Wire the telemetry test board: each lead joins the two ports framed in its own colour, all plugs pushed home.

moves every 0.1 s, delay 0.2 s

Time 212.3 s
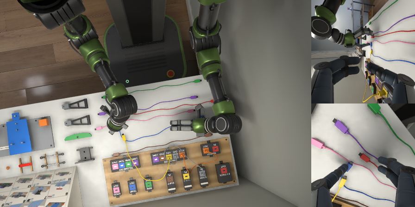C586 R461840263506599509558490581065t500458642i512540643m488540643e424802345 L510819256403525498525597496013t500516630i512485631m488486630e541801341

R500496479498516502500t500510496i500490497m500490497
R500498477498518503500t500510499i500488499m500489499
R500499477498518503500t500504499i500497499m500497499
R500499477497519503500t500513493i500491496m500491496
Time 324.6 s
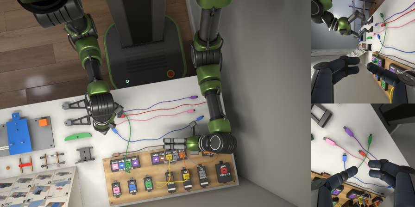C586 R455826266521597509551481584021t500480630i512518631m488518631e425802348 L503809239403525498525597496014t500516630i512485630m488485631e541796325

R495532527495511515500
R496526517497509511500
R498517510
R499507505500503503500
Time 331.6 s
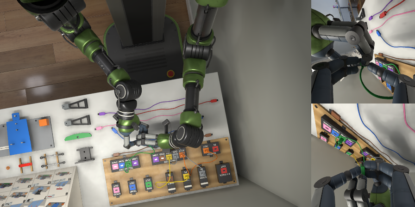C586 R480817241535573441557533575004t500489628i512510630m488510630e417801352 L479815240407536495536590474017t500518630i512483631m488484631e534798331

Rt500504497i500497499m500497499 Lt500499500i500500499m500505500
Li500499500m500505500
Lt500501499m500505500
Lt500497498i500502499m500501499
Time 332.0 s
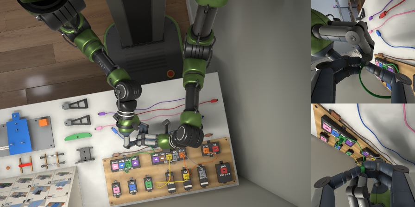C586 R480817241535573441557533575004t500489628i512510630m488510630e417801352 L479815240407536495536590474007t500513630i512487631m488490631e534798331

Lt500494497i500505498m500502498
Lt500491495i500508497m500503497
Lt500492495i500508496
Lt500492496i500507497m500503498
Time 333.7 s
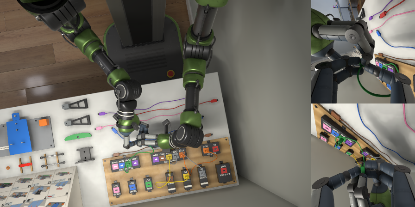C586 R480817241535573441557533575009t500486628i512513630m488512630e417801352 L479815240407536495536590474003t500510629i512487631m488495629e534798331

Rt500498501m500502501
hold
Rt500499501
R499498502
R497495505
R495490509
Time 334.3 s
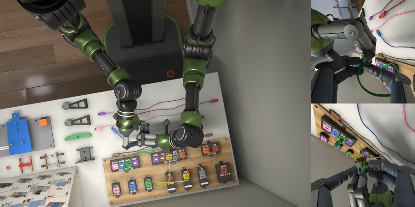C586 R480817241535573441557533575021t500481629i512518631m488518631e417801352 L479815240407536495536590474003t500510629i512487631m488495629e534798331

R494487511501499499500
R493487510503495498500 L500499501499501500500
R493491507506490497500 L500499501497504502500
R493495502508485496500 L500499501494509505500
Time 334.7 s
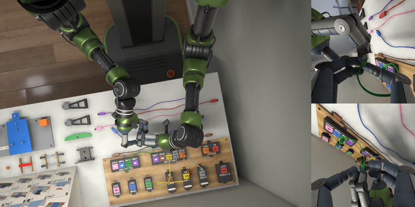C586 R479815243536573441557533575021t500480630i512518631m488518631e416800353 L479815240407536495536590474003t500510629i512487631m488495629e534798331

R494498499510482495500 L500499501491513508500
R494499496511481494500 L500499500489515509500
R494499496511480494500 L500499500488516510500
R495499496511479494500 L500499501487517510500
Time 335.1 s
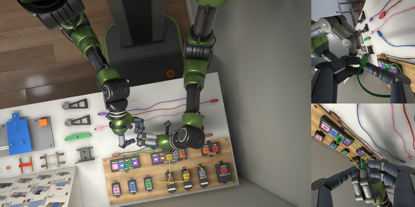C586 R477813244546576454546524585021t500480630i512518631m488518631e417800356 L479815240405532501530589467003t500510629i512487631m488495629e534798330

R495499497511479494500 L500500501487517511500
R495500497511479493500 L499499501487517511500
R495500497511479493500 L499499501488517511500
R496500496511479494500 L499498501488517510500
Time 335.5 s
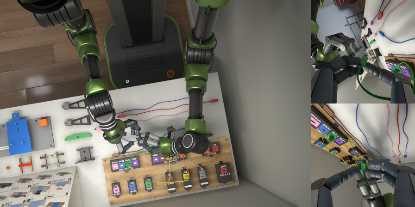C586 R475813243560577477526509596021t500480630i512518631m488519631e424802351 L479814240404522516511586450003t500510629i512487631m488495629e535797326

R496499497510481495500 L499498501489516509500
R497500498509484496500 L500499501490513508500
R497499499506489497500 L500499501493509506500
R498499500503494498500
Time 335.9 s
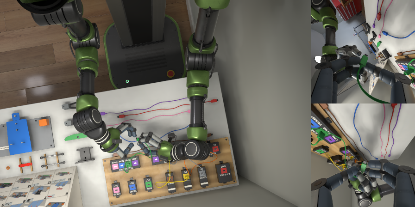C586 R474814242568574502503495600021t500480630i512518631m488519631e428803339 L478814240406514532490578438003t500510629i512487631m488495629e535794320

hold
hold
hold
R501500501
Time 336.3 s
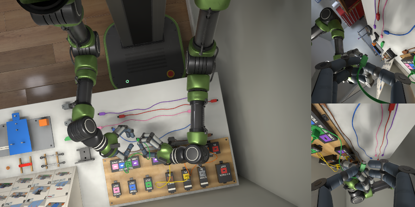C586 R473814242569571512493490599021t500480630i512518631m488519631e428802333 L478814240409511539481573435003t500510629i512487631m488495629e535793317

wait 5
L500500502
hold
hold
R500499501
hold
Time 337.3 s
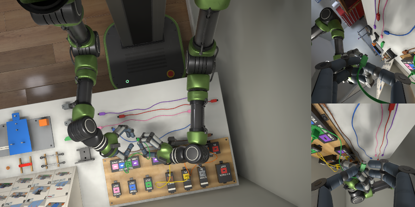C586 R473814242569571512493490599021t500480630i512518631m488519631e428802333 L478814241409511539481573435003t500510629i512487631m488495629e535793317

hold
R505504502496499500500
R511509502492497499500
R515514503491497499500
R516514503492498499500
R513511502
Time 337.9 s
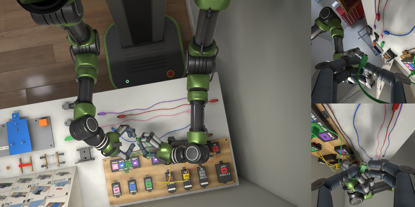C586 R475815242569572510491495599021t500480630i512518631m488519631e428802335 L478814241409511539481573435003t500510629i512487631m488495629e535793317

R509507502
Lt500497499i500505498m500501500
Rt500499501 Lt500496499i500506498
Lt500496498i500507497m500502499
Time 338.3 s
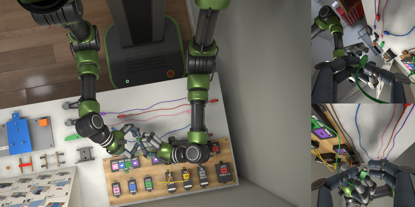C586 R479819242569572507490500600020t500481629i512518631m488519631e428803339 L479814241409511539481573435002t500509627i512486631m488495629e536793317

Rt500503501i500496500m500495500 Lt500495498i500508497m500502499
Rt500504501i500495500 Lt500495497i500509496m500502499
Rt500504501i500495500m500495500 Lm500502499
Rt500505500i500495500m500495500 Lt500495497
Rt500505500i500495500m500500499
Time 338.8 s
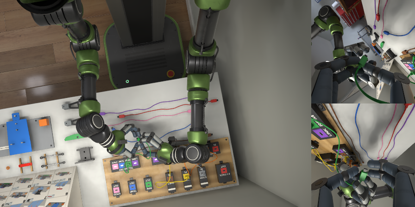C586 R479819242570572507490500600016t500483629i512516631m488516631e428803339 L479814241409511539481573435000t500508627i512486631m488496628e536793317

Rt500506496i500496498m500495497
Rt500513490i500492494m500489493
Rt500517486i500489492m500485491
Rt500512491i500492495m500488493
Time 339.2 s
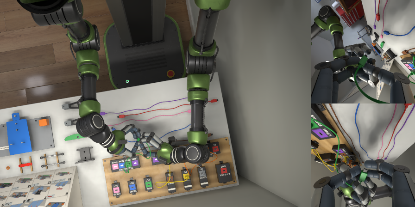C586 R479820242570572507490500600008t500487630i512511630m488514631e428803339 L479814241409511539481573435000t500508627i512486631m488497628e536793317

Rt500507496i500497499m500488495
Rt500502500i500503503m500490497
Rt500502501m500491497
Rt500503499m500490496
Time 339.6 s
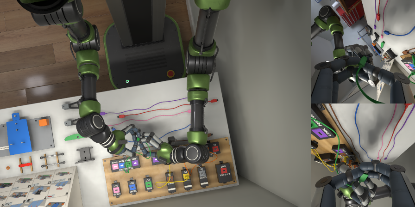C586 R480820242570571507490500599000t500493625i512502624m488513629e428803339 L478814241409511539481573435000t500508627i512486631m488497628e535793317

Rt500505498i500500501m500490495
Rt500507497i500498500m500489495
hold
hold
Rt500504498i500501500m500490495 Lt500496498i500508497m500499500
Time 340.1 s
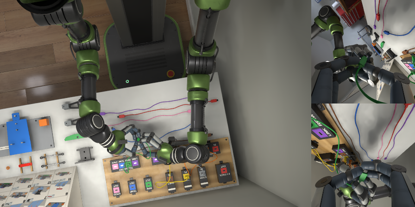C586 R479819242570571507490500599000t500491627i512504627m488513631e428803339 L479814241409511539481573435000t500508627i512486631m488497628e535793317

Rt500503499i500502501m500491496 Lt500503500i500503498m500493501
Rt500501500i500503502m500492496 Lt500510502i500497500m500486503
Rt500501500i500503502 Lt500512502i500495500m500485502
Lt500512503i500494500m500489502
R501499501t500502499m500493497 L499500502t500512504i500496500
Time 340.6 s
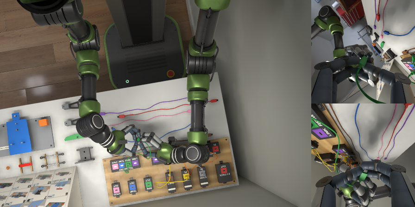C586 R479819242570571507490500599001t500490628i512505628m488513631e428803339 L479814241409511539481573435004t500510627i512486630m488492629e536793317

Lt500512504i500499500
Lt500511504
Lt500511504
L498500502500501500500t500510505
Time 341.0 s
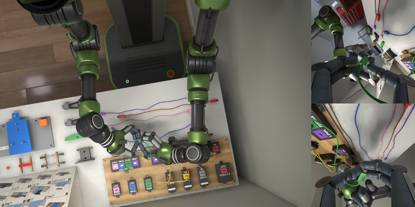C586 R479820242570572507490500600003t500490629i512507629m488512631e428803339 L479814241408511539481573434019t500517627i512481631m488481631e536793317

Rm500493496
Lt500509505
L498500501501500500500
R503498501498500501500 L499500501502499500500t500508505
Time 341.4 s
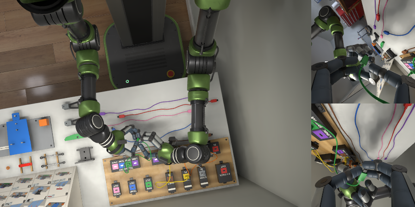C586 R479820242570571507490500600003t500490628i512507629m488512631e428803339 L479813241409512539481573434022t500520628i512481631m488481631e536793317

R503498501495502502500 L500499501504496499500t500508505
R502498501490505505500 L500500502508493498500
R501498501486507507500 L500500502512489498500
R500498502483510508500t500503499 L502500502515486497500t500500501
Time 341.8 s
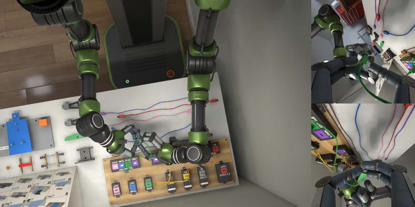C586 R479820242569572505491501600003t500490628i512507629m488512631e428803340 L480813240408511537483574435026t500524630i512481631m488481631e536793317

R500498501482511509500 L503500502517484496500t500496499
R500498501481512509500 L503500502517483496500t500493497
R499499501481512509500 L503500502517483496500t500493497
R499499501481511509500 L503501502517484496500t500495497
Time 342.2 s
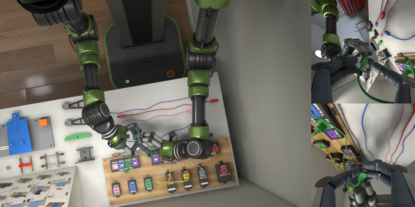C586 R479819242562577485501518598003t500489629i512507629m488512631e426802349 L480814240404510525494584446029t500527633i512481631m488481631e536795322

R499499501481511509500t500502499 L502501502518484496500
R500499501481511509500 L502500501517484496500
R500499501483510507500 L502500501517483496500
R501499501487507506500 L502500502516484496500
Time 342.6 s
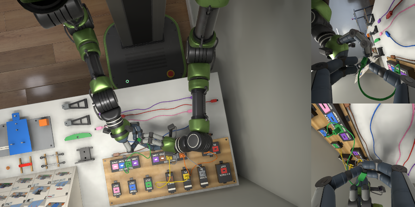C586 R479819241550577461511540591003t500489629i512507629m488512631e420800358 L481814240401511508507593465022t500520630i512481631m488481631e536798328

R500498500492504503500 L502500502515486497500
R500499500496502502500 L501500502511490498500
L501500501507494499500
L500499501503497499500
